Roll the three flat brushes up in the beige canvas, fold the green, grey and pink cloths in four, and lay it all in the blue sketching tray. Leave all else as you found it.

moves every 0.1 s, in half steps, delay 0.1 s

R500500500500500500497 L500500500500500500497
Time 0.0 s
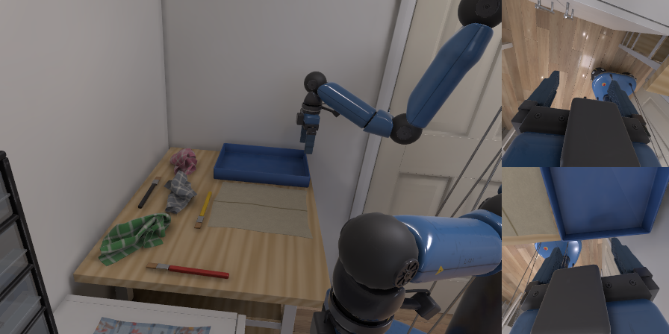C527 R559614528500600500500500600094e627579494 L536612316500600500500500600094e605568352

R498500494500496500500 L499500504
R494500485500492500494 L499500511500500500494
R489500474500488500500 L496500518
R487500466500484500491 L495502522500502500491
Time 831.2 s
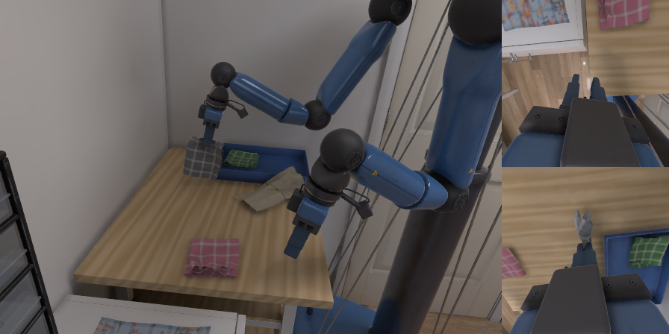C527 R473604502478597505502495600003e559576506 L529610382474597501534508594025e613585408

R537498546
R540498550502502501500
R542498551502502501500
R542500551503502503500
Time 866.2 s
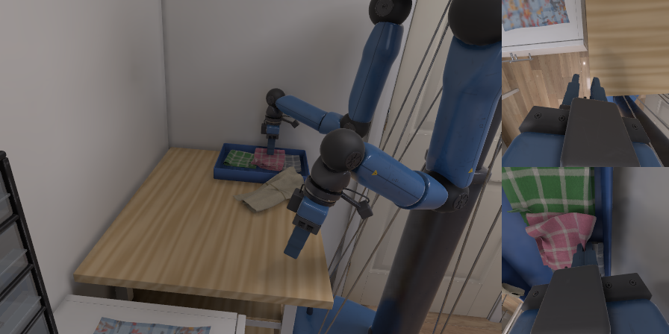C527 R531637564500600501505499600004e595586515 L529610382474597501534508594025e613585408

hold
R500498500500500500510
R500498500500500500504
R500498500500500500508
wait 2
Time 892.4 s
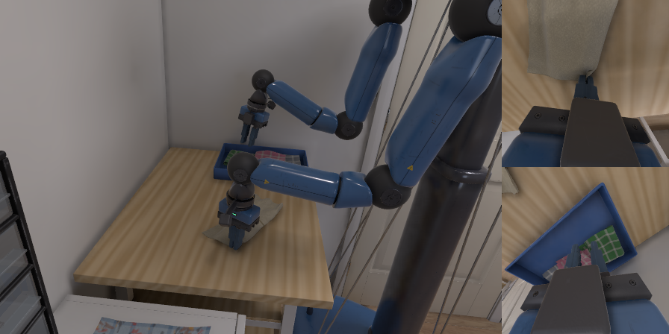C527 R505614530483599503416484551022e588585513 L500643422496600503586505448002e581584407

L499502473498498501500
L500500475498498501500
L498500478
L499500482500498500500
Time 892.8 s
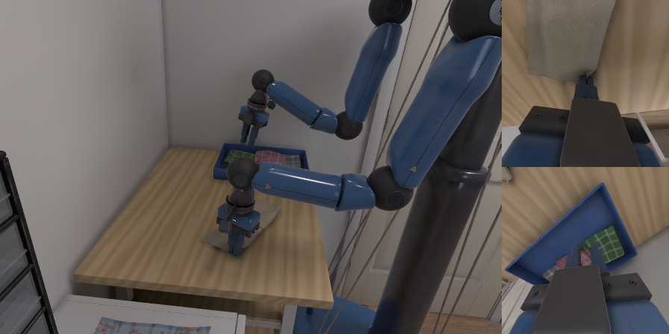C527 R505614530483599503416484551022e588585513 L500644417496600503586505450002e581584406

L500500485
L501500487
L500500492
hold
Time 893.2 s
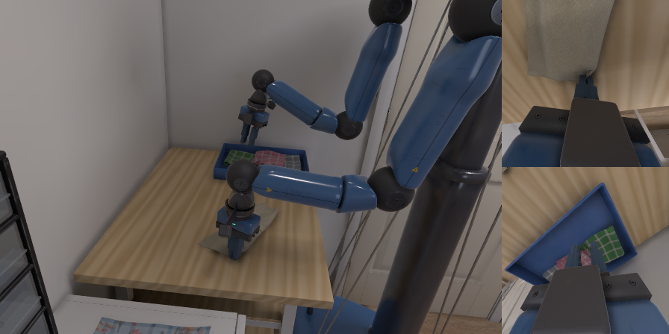C527 R505614530483599503416484551022e588585513 L500644414496600503587505451002e582584405

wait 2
L500498500500500500510
L500500500500498500506
L500500500500498500510
hold
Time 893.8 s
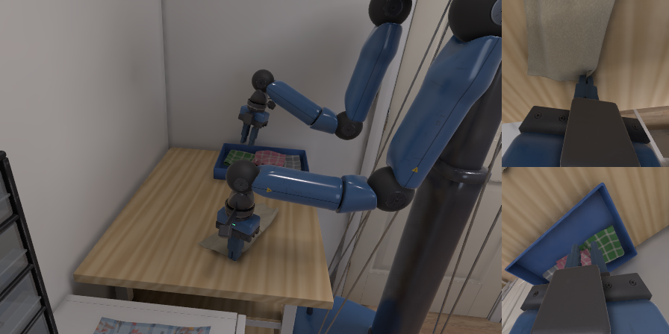C527 R505614530483599503416484551022e588585513 L500644413496600503587505451006e582584405

hold
hold
hold
L502500499
L502500499500500500506
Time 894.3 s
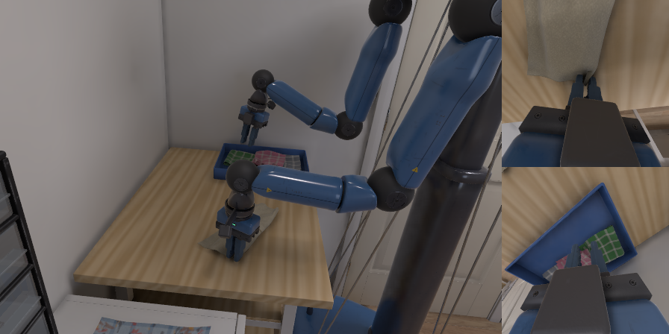C527 R505614530483599503416484551022e588585513 L500644413496600502587505451012e582584405

hold
L500500500500500500506
hold
L499498498
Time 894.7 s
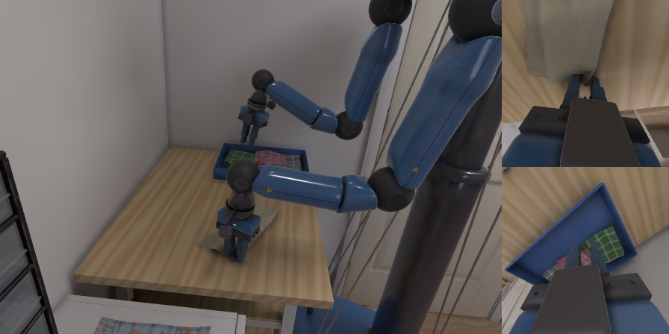C527 R505614530483599503416484551022e588585513 L500644413496600502587504451024e582584405

L499492496
L497486495
L496478493
L493472489
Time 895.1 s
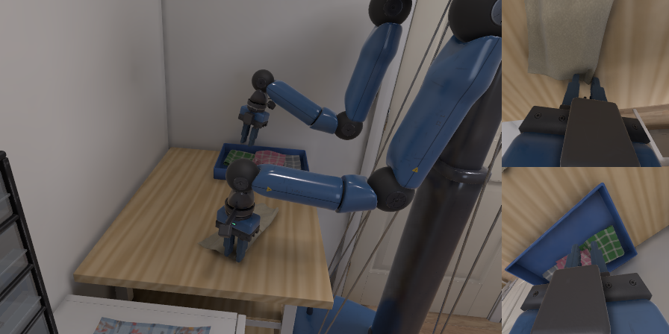C527 R505614530483599503416484551022e588585513 L499642413496600503587505451024e581584405

L486470487
L481466484
L479464483
L477464483
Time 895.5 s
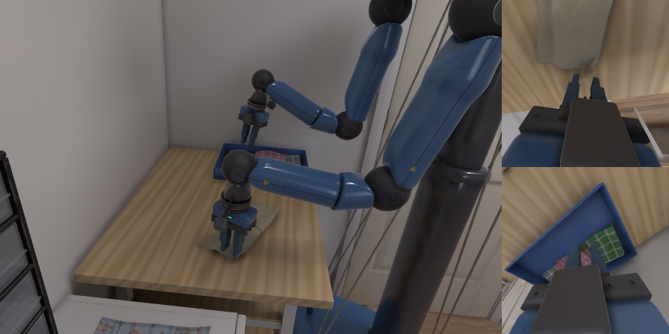C527 R505614530483599503416484551022e588585513 L497636410496600503587505451024e579583404

L480470487
L487480491
L493488496
L498496499
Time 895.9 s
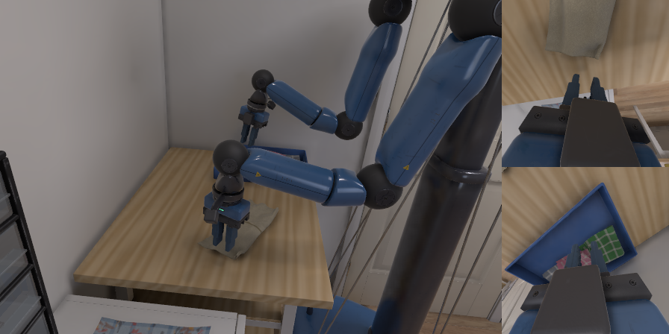C527 R505614530483599503416484551022e588585513 L493629407496600503587504451024e574582404

hold
hold
R495502483499500498500 L499500502500502500500
R490506463499500496503 L498500507
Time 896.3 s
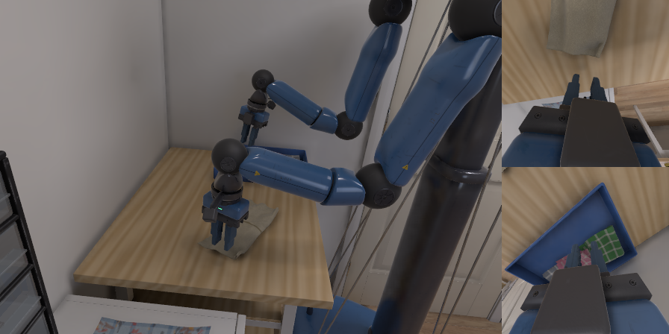C527 R505614530483599503416484551022e588585513 L492629407496600502587504451024e574582404

R486508448499500496500 L495502512499502498500
R483510436498500494500 L491504515499504498503
R482514424498500492500 L490504517498504499500
R481516418498500492500 L491504519498504499500
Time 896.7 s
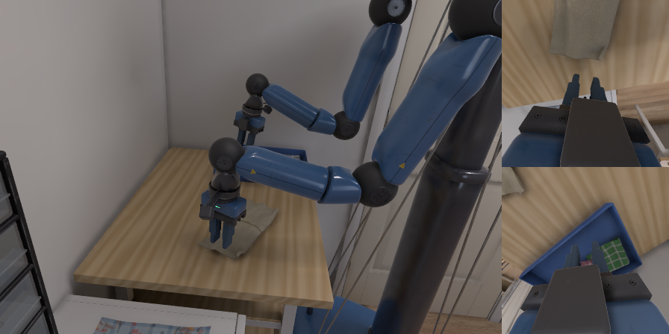C527 R502616517487599502415488551025e585585512 L491630409497600502586503449024e572581404

R482518416496500493500 L491504521499504496500
R485520413496500493503 L490504523499504496504
R488520414496500493500 L490506523498504499500
R491520420496498493500 L490508525498504499500
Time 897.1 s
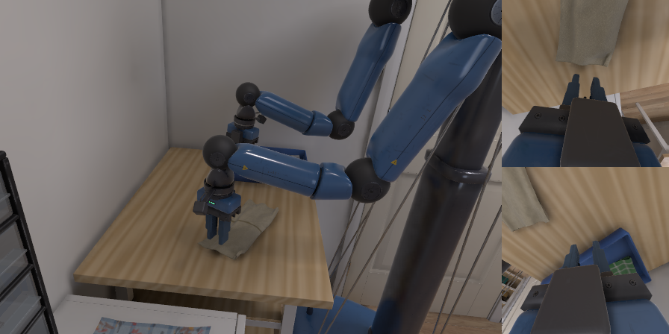C527 R499621498493600501415494552028e580584509 L488631414500600500584500446024e568580406

R494522421496500493500 L489508528499504498500
R497528416498500492500 L486510533499506496500
R498534412498500494500 L485514539499506496500
R499538411497500495500 L482514542497506497500
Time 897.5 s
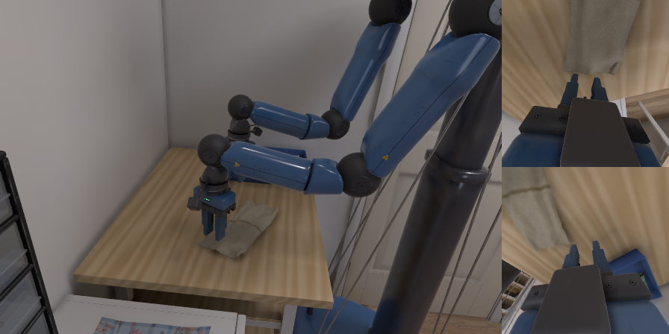C527 R498626480499600499414500551028e574582504 L486633421502600499582498443028e564578408

R499536418496500493500 L484516541497506497500
R499532426497500495500 L485514537
R500526444497500497500 L489510528499504498500
R501516465 L493506520
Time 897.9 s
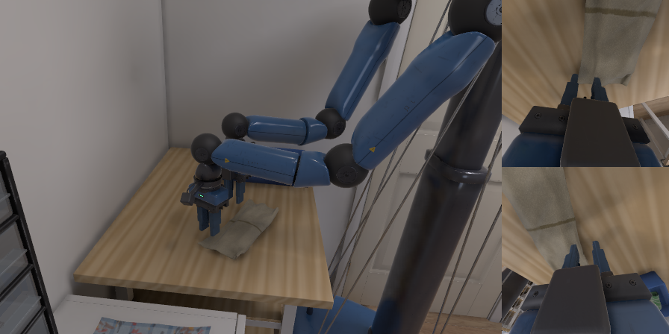C527 R497634463504600498414504551028e569579497 L482637429504600497580495440028e558575413

R500506484
hold
R500500500
L500500500
